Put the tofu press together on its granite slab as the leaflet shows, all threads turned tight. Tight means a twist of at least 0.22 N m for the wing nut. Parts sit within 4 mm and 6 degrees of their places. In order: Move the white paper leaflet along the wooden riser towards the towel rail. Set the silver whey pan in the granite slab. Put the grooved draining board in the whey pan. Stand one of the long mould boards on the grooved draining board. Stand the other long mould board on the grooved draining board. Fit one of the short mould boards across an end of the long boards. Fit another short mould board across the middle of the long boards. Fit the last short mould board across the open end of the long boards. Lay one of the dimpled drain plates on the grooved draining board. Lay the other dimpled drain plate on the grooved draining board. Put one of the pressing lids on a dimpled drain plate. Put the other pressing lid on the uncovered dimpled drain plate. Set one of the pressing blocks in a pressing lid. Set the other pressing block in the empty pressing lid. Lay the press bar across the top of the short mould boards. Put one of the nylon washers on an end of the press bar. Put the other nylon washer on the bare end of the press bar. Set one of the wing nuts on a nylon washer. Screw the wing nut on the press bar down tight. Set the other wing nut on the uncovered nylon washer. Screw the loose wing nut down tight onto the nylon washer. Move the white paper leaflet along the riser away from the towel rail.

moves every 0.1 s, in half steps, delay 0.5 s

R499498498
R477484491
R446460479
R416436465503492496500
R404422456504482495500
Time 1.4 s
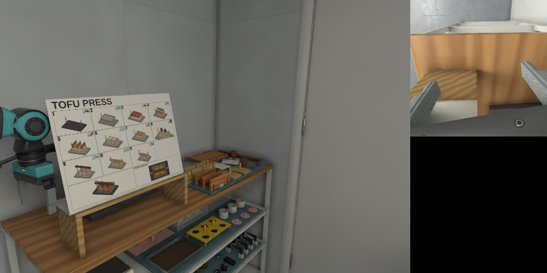C513 R385588420500600500411500546110

R408420453507472492500
R413420451507468492500
R416418448510466492500
R418416446510466492500
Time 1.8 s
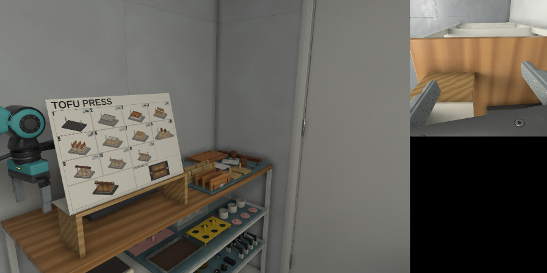C513 R379584418500600500411500546110

R419414444510466493500
R422412444511466493500
R423412442511466494500
R425410442511466495500
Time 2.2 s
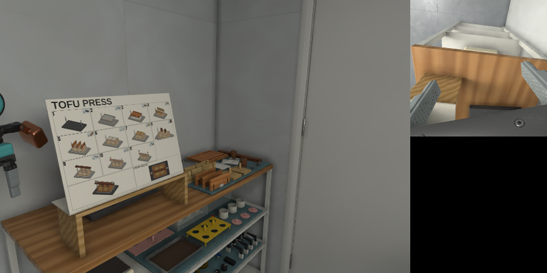C513 R364570410505600505405503530110

R427410440512466493500
R428408438512464494500
R429410436510466497500
R431410434510468497500
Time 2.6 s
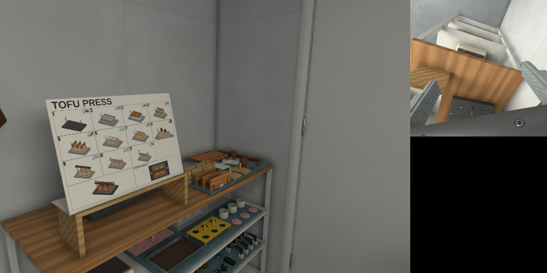C513 R352558402508599511401506513110

R431414431508476499500
R428416429
R443434441502494501500
R466462465
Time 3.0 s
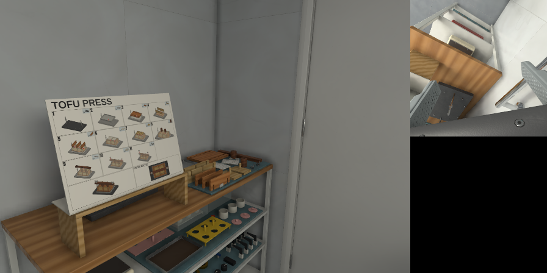C513 R338541390508597521401511490110

R487486488
hold
hold
hold
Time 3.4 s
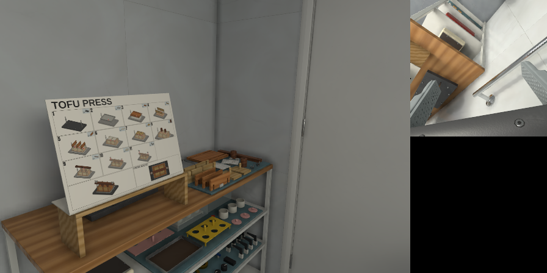C513 R326527379507596525403512480110

hold
B501497502
B503493503
B504489505
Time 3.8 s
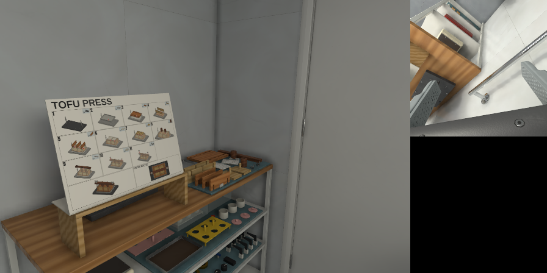C513 R325525378506597525403512479110

B506486506
B507483509
B509480510
B510477512
B511474513
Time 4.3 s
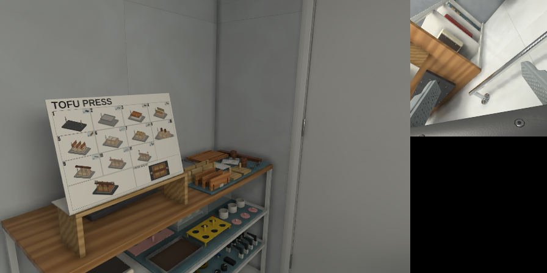C513 R326525377506597525403512479110

B512470515
B514467516
B516463518
B517461520
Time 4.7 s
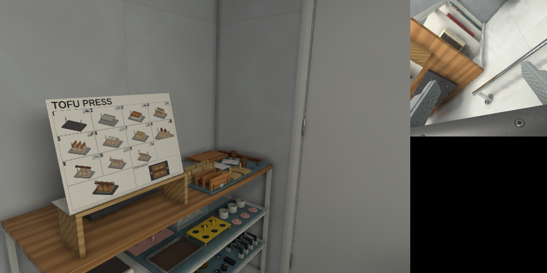C513 R332525378506597525404512476110

B518458521
B519455522
B520452524
B521449525
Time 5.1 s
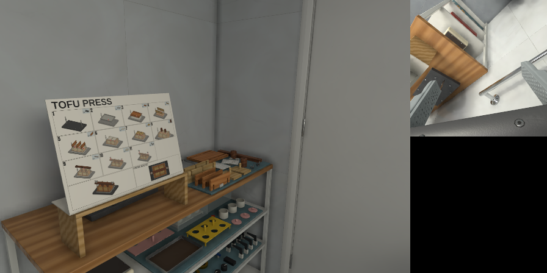C513 R342525378504597526405512472110

B523447526
B524445527
B525443529
B526440530
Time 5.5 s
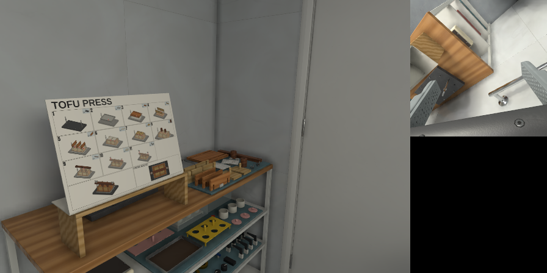C513 R356525379503597526407512466110

B527437531
B528436532
B529434533
B530433534
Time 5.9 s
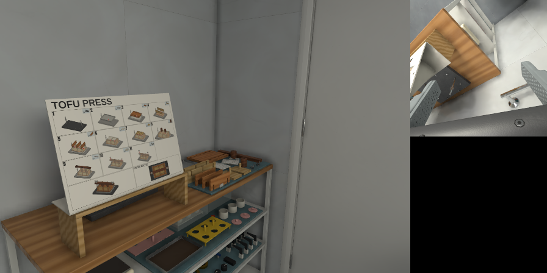C513 R372525381501597526409512459110

B531431535
B531430536
B532428536
B532427536
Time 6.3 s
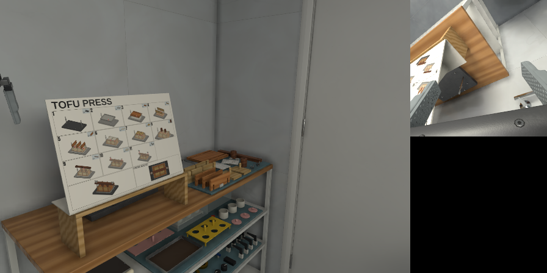C513 R391525386499597526413512451110

B533425537
B533425538
B534424538
B534424538
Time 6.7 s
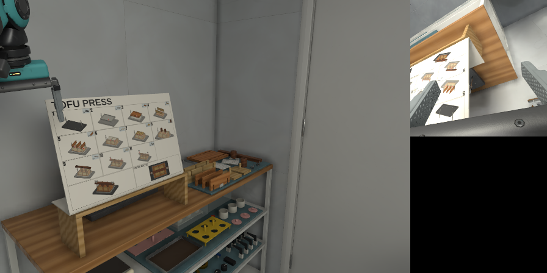C513 R412525393496597526419512443110

B534423538
B534423539
B535423539
B535423539
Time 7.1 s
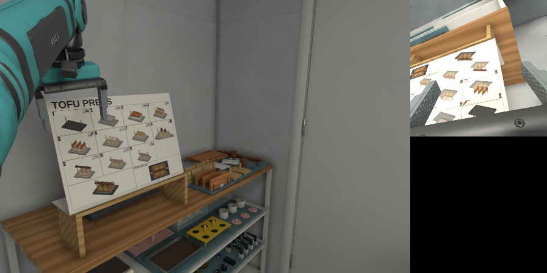C513 R433525402493597525425512435110

B534423538
B534423538
B534424538
B534424538
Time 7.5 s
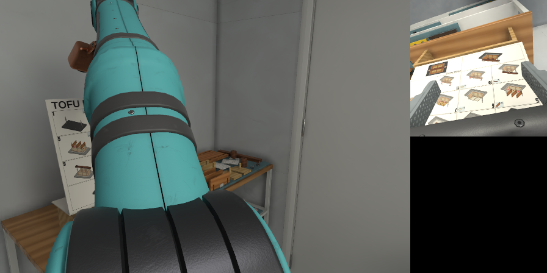C513 R454525414491597524432512427110

B533425538
B533426537
B532428537
B532429536
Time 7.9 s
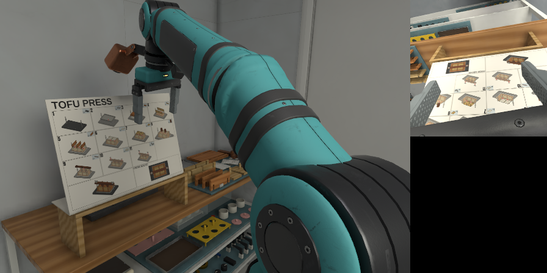C513 R473525429488597523440512421110

B531430535
B530431534
B529432534
B529434533
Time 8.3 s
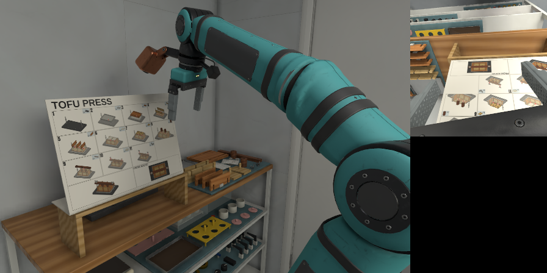C513 R490525444486597522449512415110

B528436532
B527439531
B526441530
B525443528
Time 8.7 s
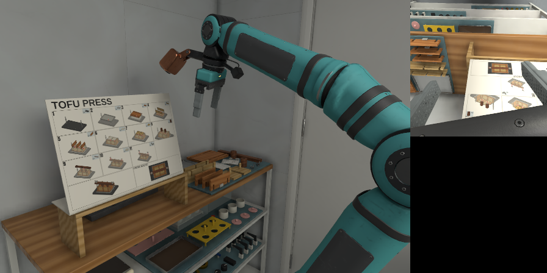C513 R504525460484597520457512410110

B524445527
B523447526
B522450525
B520452524
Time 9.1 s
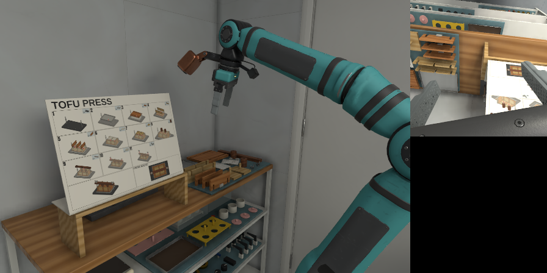C513 R515525476482597519465512407110

B519456522
B517458521
B516461519
B515464518
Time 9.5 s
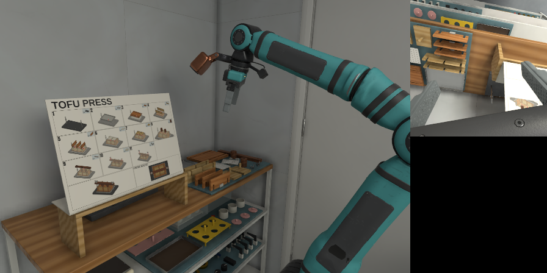C513 R524525490481597517472512405110

B514468516
B513471515
B511474513
B510477511
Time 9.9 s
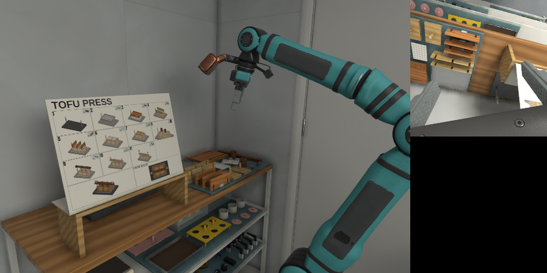C513 R530525501480597516478512403110

B508480510
B507483508
B505487507
B504491504
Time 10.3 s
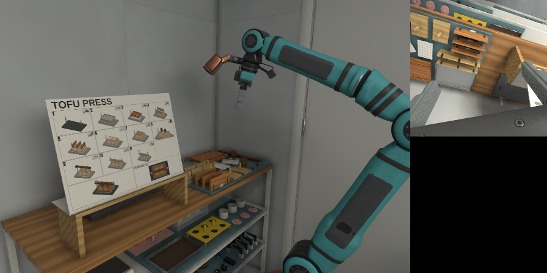C513 R534525510479597515482512402110

B502494503
hold
hold
hold
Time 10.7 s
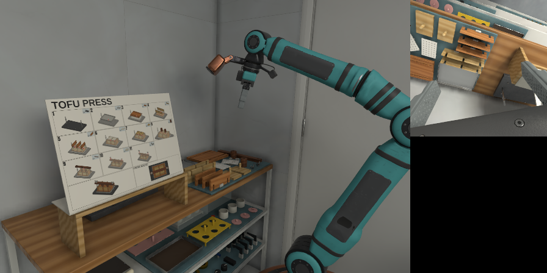C513 R537525515479597515484512402110

hold
hold
R458488481496488502500
R417478464492476505500
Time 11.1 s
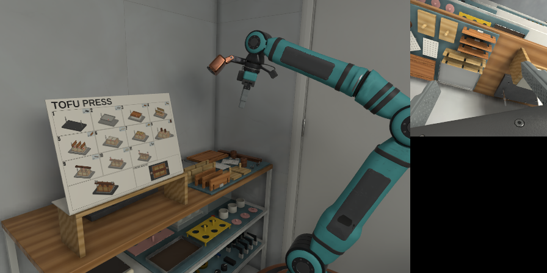C513 R537525516479597515484512402110

R380470448488466507500
R371470445486464506500
R372468442486464506500
R373468441485464507500
R375468440485464506500
